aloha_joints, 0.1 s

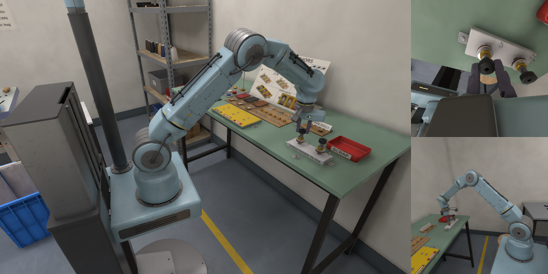R joints 8 42 13 82 -29 67 -55, 649 -4 937, 0 -1 -100, 70 -71 1, 24. Torso joints 484. Base. Camera 24 -607 1386, 29 81 -52, 93 -36 -3
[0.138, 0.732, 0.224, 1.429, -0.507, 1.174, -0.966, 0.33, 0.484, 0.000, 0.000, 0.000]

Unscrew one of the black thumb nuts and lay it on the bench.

[0.214, 0.742, 0.337, 1.439, -0.594, 1.187, -1.398, 0.20, 0.484, 0.000, 0.000, 0.000]
